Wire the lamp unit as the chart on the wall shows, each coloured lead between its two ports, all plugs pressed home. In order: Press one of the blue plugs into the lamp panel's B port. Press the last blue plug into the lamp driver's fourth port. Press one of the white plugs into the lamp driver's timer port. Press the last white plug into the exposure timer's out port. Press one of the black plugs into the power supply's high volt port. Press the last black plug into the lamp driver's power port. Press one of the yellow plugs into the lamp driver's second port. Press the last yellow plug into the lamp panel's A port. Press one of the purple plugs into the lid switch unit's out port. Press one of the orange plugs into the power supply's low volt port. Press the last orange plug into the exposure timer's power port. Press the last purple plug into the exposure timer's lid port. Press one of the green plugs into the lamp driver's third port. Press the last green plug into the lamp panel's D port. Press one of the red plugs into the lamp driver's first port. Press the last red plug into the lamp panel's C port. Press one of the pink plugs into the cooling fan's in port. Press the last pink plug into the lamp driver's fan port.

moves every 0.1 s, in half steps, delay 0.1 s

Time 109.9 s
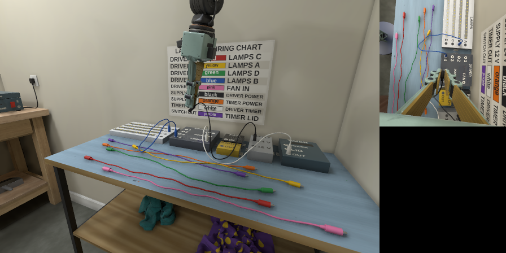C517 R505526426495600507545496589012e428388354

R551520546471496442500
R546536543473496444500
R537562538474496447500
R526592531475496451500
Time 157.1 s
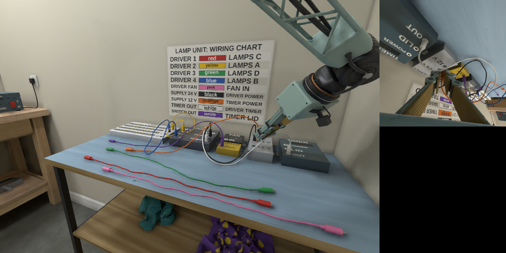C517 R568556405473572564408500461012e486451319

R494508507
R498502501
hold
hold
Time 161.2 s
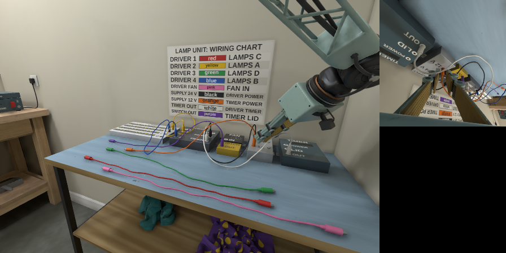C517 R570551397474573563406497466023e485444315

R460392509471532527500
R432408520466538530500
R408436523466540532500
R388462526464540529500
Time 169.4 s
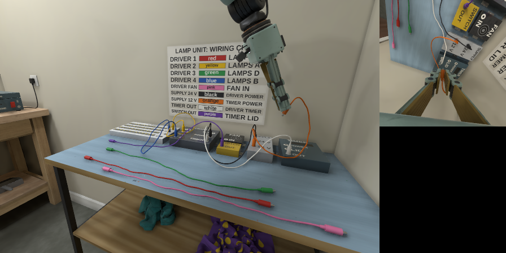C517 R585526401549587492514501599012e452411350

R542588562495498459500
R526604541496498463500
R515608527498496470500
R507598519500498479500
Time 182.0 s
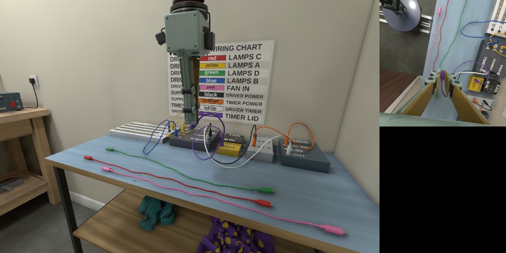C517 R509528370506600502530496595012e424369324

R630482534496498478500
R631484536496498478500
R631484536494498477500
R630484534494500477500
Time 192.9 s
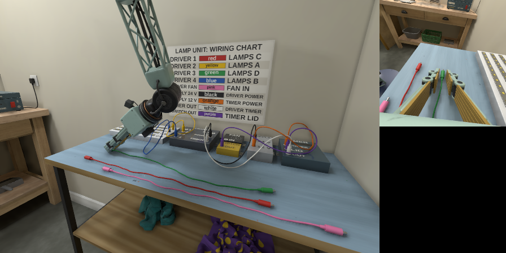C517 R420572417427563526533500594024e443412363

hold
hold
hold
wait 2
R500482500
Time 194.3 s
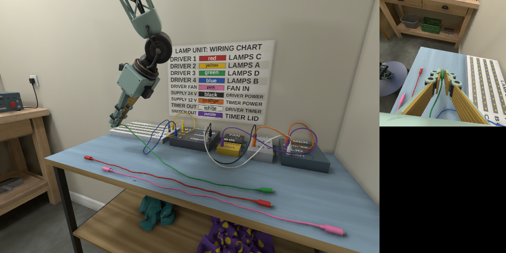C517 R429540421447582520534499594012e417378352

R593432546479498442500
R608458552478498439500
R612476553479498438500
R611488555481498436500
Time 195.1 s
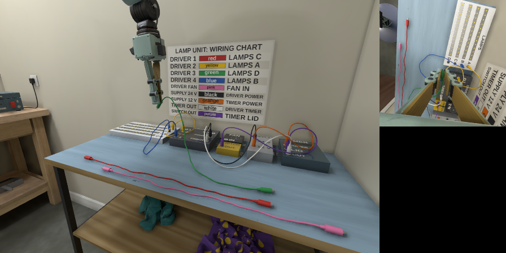C517 R470527440519598493532500595012e399379367

R566566538483498443500
R547596530484498447500
R527610520488496455500
R513602514491496466500
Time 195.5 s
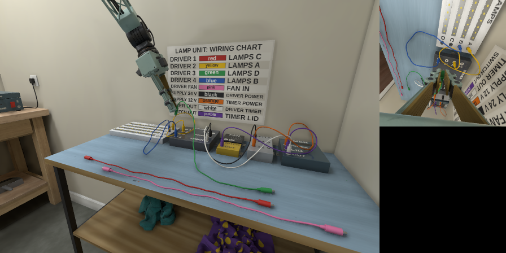C517 R483542447549585482532502595012e397395386

R504578507497496480500
R501556502498498491500
R501530498
hold
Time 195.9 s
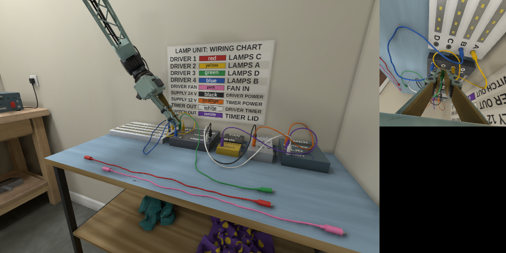C517 R484557448560577480531501595012e397404394

hold
hold
R500502500
R498504501
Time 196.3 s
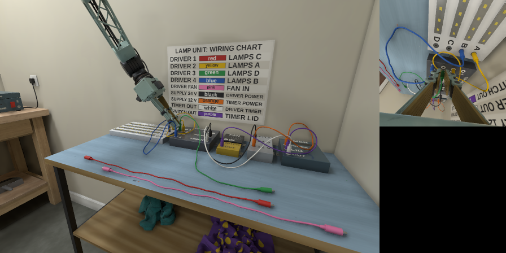C517 R484557448560578480531501595012e397404394

R498508501
R498512501
R500512500
R500512500502500501500
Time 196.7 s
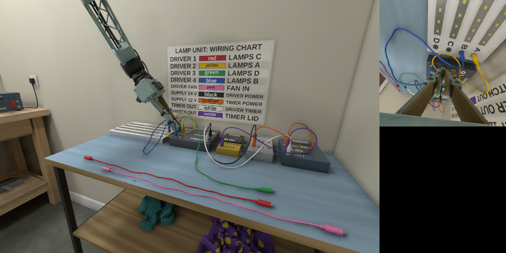C517 R484559448560578480531501595012e397406395

R500512500
R500514500
R500516500
R500520500
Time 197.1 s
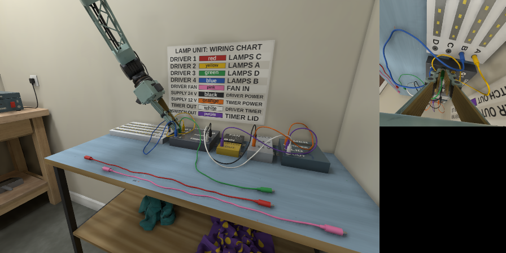C517 R484560448560577480531500595012e397407395

R500522500
R501524498
R501522498
R501524498
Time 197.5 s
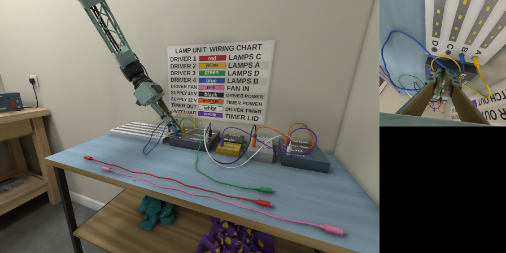C517 R483562448561577480531500595012e398408396

R501524498
hold
R502520499
hold
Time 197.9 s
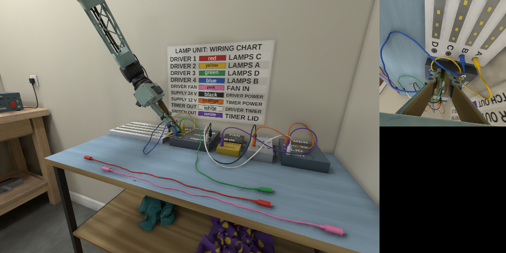C517 R483563448561577480531500595012e398408396

hold
R500510500
R500502500
R501500498
hold
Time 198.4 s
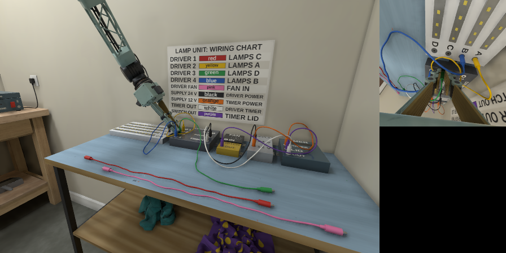C517 R483563448559578481531500595012e398408396

hold
R500500500498500499511
hold
hold
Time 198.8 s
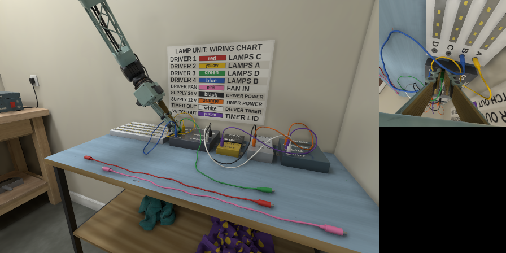C517 R483563448560578481530500595013e398408396

hold
hold
hold
R495494503
R484480506
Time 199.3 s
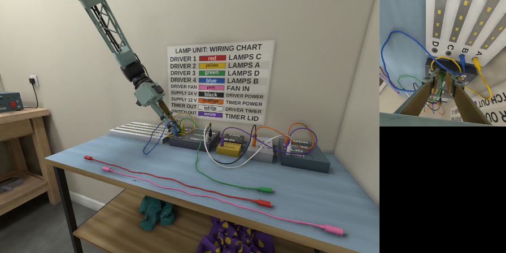C517 R483562448560578481531500595024e398407396

R472458509498498499500
R462434510496494501500
R467412507487482502500
R482394497474466505500
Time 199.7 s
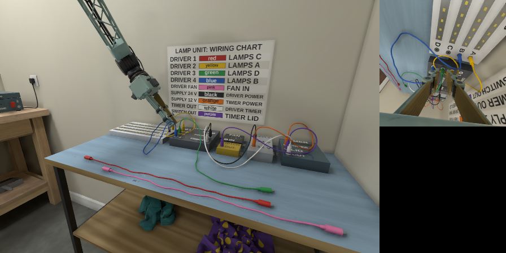C517 R476550450561577482524504597024e391399392

R506394479460452507500
R527410458451442511500
R544434436445436511500
R558460415439432509500
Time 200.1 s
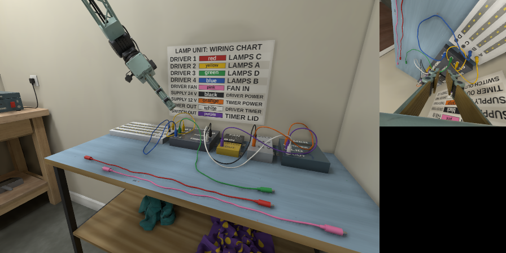C517 R481531442563575482483536592024e389385381

R564484402440432507500
R568502397440434507500
R566506394441438508500
R564510394441440508500
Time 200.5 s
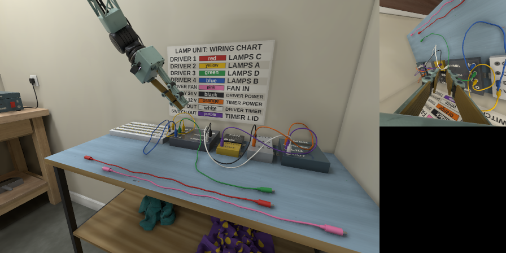C517 R494529421567572483443565550024e396379370

R564512394442442506500
R564512394442442506500
R564510394442444506500
R565510392440444505500
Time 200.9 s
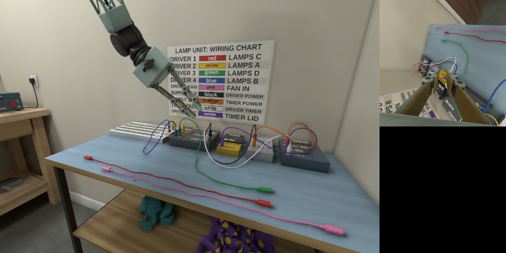C517 R508532399571569484430571492024e406377360

R562514393440444505500
R560522395440446505500
R559532396438446505500
R555550404438448505500
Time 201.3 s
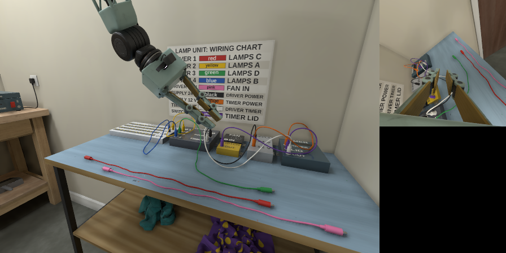C517 R521536377574565485442551437024e417377350

R550570415441450504500
R542590429445454503500
R531598442451460502500
R522594459460470503500
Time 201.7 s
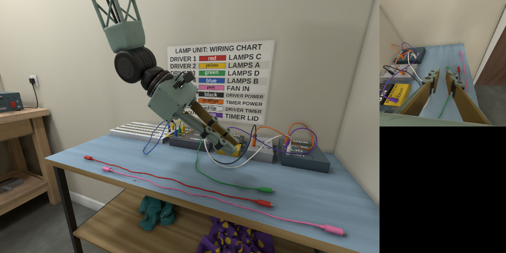C517 R530553361577562486468517407024e433389349

R515580471468478501500
R509560482479484500500
R503538488487490500500
hold
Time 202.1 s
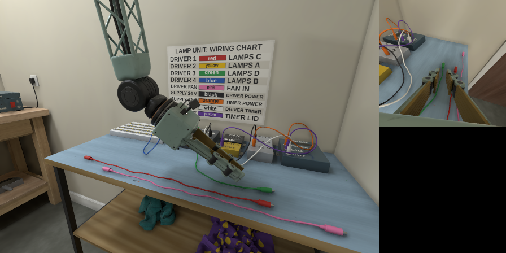C517 R532566356578560485481500402024e443401352

R500504500
hold
hold
R513502498
R529502494
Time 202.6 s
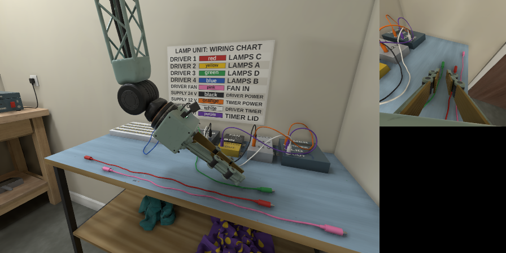C517 R532567356578560485481500402024e443401352

R548506491
R561506491
R563514491
R555520491
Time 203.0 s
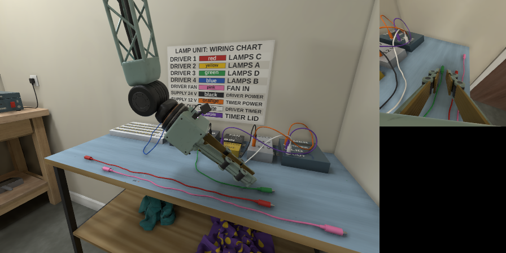C517 R543568354578561484480500402024e449405348

R535522494501500498500
R520520495
R507514498
hold
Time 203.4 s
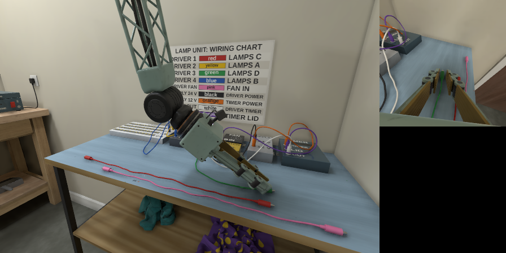C517 R550572353578560484480500402024e453409347

hold
R499498502500500500477
hold
hold
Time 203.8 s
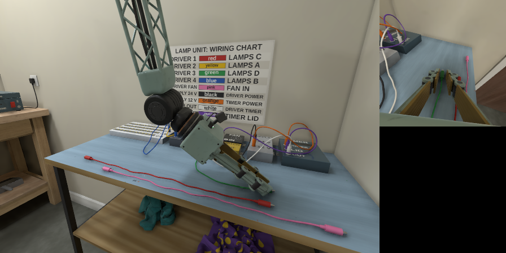C517 R550573353578560484480500402017e453409347

hold
hold
hold
R500482500502500501500
R498460501
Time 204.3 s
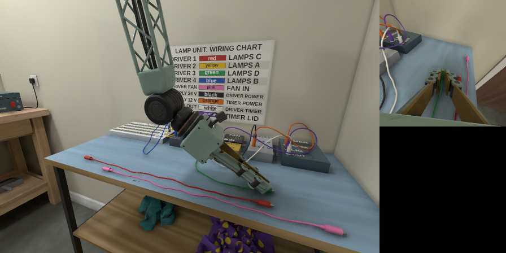C517 R550572353578560484480500402012e452409347

R491430504508502507500
R486410511516504511500
R480392513520508516500
R474388519525508520500
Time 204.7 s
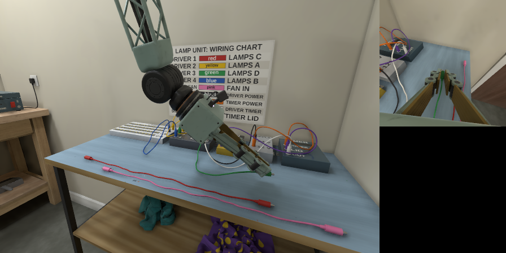C517 R547554355575565488477508403012e442392339

R466394525527508522500
R458404529527508522500
R452422536527510522500
R447444539524508519500
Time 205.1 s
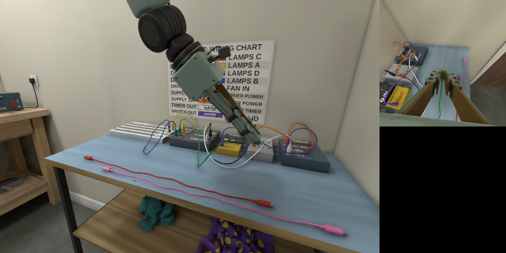C517 R539534360564577496468522408012e427373329

R446462541522508519500
R444472542520508518500
R439482545520506518500
R434492547520506518500
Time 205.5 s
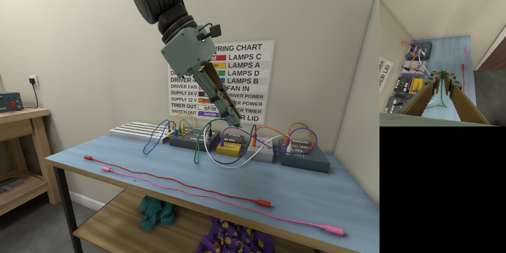C517 R527527369555584504460530414012e418365326

R433494545520508518500
R435498544517508520500
R437502544515506519500
R438502542516506517500
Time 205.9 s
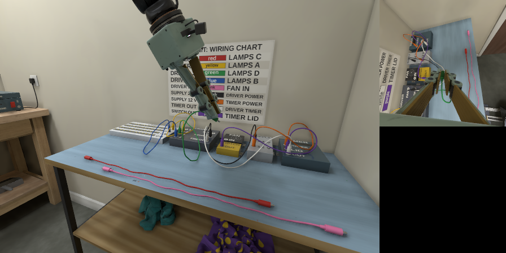C517 R514526378546588511451535420012e412362325

R438500540516506517500
R440502541516506517500
R441504545515506519500
R442502550515506519500
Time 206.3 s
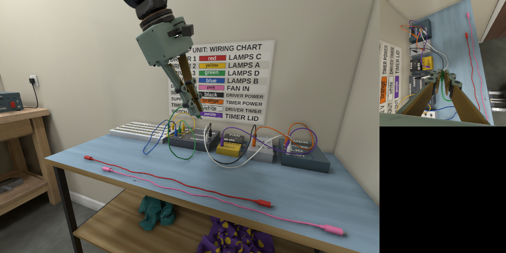C517 R502526386538591518443538427012e408360326

R444500550515508519500
R443500558517508522500
R442500571518510524500
R440498583521510529500
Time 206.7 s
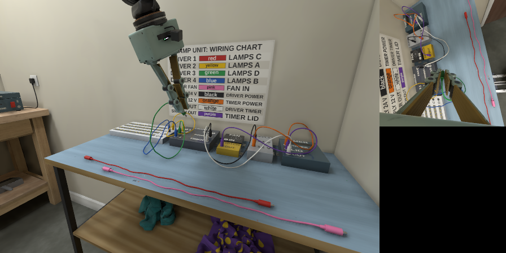C517 R490525398527593525433537435012e405359328

R438500597522512531500
R441500610525514534500
R442504619527514537500
R447512618526514539500
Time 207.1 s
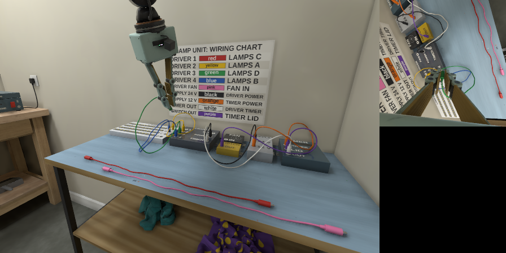C517 R478526419510593536419529448012e407363335

R451534611528514541500
R460564595527516543500
R478596560526514541500
R492614527523512536500
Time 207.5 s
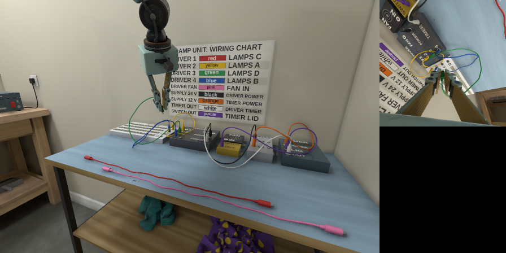C517 R470538438490587547409511461012e419376346

R502612509521510529500
R501594504515508521500
R494568505507506510500
R490544505
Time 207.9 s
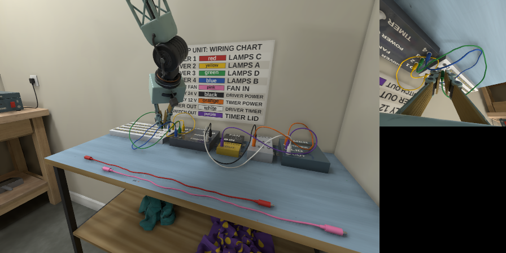C517 R469557439479580557406500466012e435392351

R493520502
R498506501
hold
hold
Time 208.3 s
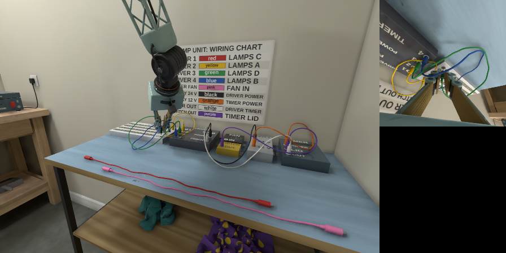C517 R468560440480580557406500467012e435393352

hold
hold
R500504500
R500508500
R500512500
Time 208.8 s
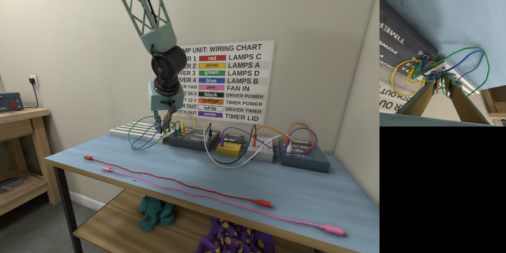C517 R468561440480580557406500467012e435394352

R500512500
R500512500
R500512500
R500512500
